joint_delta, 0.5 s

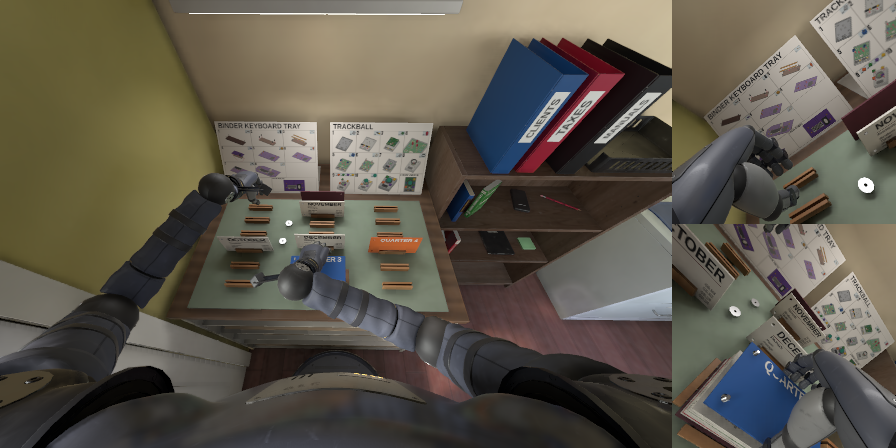R joints 21 0 -68 100 -22 -99 58, 407 60 93, 6 -19 -98, 100 1 6, 88, tips 15 -10 124, 21 92 125, 4 96 126, -13 90 121, -28 89 109. L joints 29 37 -32 99 22 -63 33, 620 255 174, 17 0 -98, -98 1 -17, 20, tips 15 -29 124, 21 -65 126, 4 -65 125, -13 -65 122, -27 -67 109. Torso joints 865. Base. Head 0 54. Camera 123 0 716, 58 0 -81, 0 -100 0

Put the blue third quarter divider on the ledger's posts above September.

R495501498489497512507485t500504501i499496500m500500500r500500500l500500500 Lt500500500i499500500r500500500l500500500 B500500500
